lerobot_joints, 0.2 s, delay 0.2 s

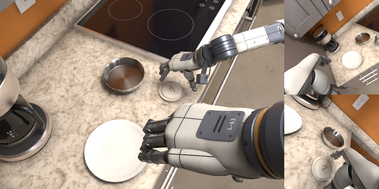R joints 59 44 -68 99 -141 69 -127, 529 -150 57, 2 0 -100, 100 4 2, 96, tips 15 -12 123, 24 101 126, 7 103 126, -10 41 66, -21 39 60. L joints 125 58 -69 111 96 -109 54, 366 201 410, 0 0 -100, -100 0 0, 96, tips 15 12 123, 21 -106 124, 4 -106 125, -13 -107 122, -28 -104 102. Torso joints 655. Camera 354 342 748, 31 -47 -83, -87 -49 -4
{"right_j1.pos": 59.1, "right_j2.pos": 43.7, "right_j3.pos": -67.5, "right_j4.pos": 99.5, "right_j5.pos": -141.4, "right_j6.pos": 68.8, "right_j7.pos": -126.6, "right_grip.pos": 100, "right_thumb_x.pos": 15.0, "right_thumb_y.pos": -12.2, "right_thumb_z.pos": 123.0, "right_index_x.pos": 24.4, "right_index_y.pos": 101.4, "right_index_z.pos": 125.7, "right_middle_x.pos": 7.3, "right_middle_y.pos": 103.3, "right_middle_z.pos": 125.9, "right_ring_x.pos": -9.7, "right_ring_y.pos": 40.5, "right_ring_z.pos": 66.3, "right_little_x.pos": -21.1, "right_little_y.pos": 39.1, "right_little_z.pos": 60.0, "left_j1.pos": 125.3, "left_j2.pos": 57.8, "left_j3.pos": -68.8, "left_j4.pos": 110.9, "left_j5.pos": 96.5, "left_j6.pos": -108.8, "left_j7.pos": 54.0, "left_grip.pos": 100, "left_thumb_x.pos": 15.0, "left_thumb_y.pos": 12.0, "left_thumb_z.pos": 123.1, "left_index_x.pos": 21.1, "left_index_y.pos": -105.7, "left_index_z.pos": 124.2, "left_middle_x.pos": 4.0, "left_middle_y.pos": -106.2, "left_middle_z.pos": 125.3, "left_ring_x.pos": -12.5, "left_ring_y.pos": -106.9, "left_ring_z.pos": 121.5, "left_little_x.pos": -28.1, "left_little_y.pos": -104.4, "left_little_z.pos": 102.2, "t1.pos": 655.5}

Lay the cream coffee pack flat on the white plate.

{"right_j1.pos": 61.2, "right_j2.pos": 40.6, "right_j3.pos": -67.5, "right_j4.pos": 93.9, "right_j5.pos": -139.8, "right_j6.pos": 67.8, "right_j7.pos": -129.7, "right_grip.pos": 100, "right_thumb_x.pos": 14.9, "right_thumb_y.pos": -12.0, "right_thumb_z.pos": 123.1, "right_index_x.pos": 23.6, "right_index_y.pos": 105.9, "right_index_z.pos": 124.1, "right_middle_x.pos": 6.6, "right_middle_y.pos": 106.6, "right_middle_z.pos": 125.3, "right_ring_x.pos": -9.8, "right_ring_y.pos": 40.7, "right_ring_z.pos": 66.2, "right_little_x.pos": -20.5, "right_little_y.pos": 38.4, "right_little_z.pos": 60.5, "left_j1.pos": 125.3, "left_j2.pos": 57.8, "left_j3.pos": -68.8, "left_j4.pos": 110.9, "left_j5.pos": 96.4, "left_j6.pos": -108.7, "left_j7.pos": 54.0, "left_grip.pos": 100, "left_thumb_x.pos": 15.0, "left_thumb_y.pos": 12.0, "left_thumb_z.pos": 123.1, "left_index_x.pos": 21.1, "left_index_y.pos": -105.7, "left_index_z.pos": 124.2, "left_middle_x.pos": 4.0, "left_middle_y.pos": -106.2, "left_middle_z.pos": 125.3, "left_ring_x.pos": -12.5, "left_ring_y.pos": -106.9, "left_ring_z.pos": 121.5, "left_little_x.pos": -28.1, "left_little_y.pos": -104.4, "left_little_z.pos": 102.2, "t1.pos": 655.6}
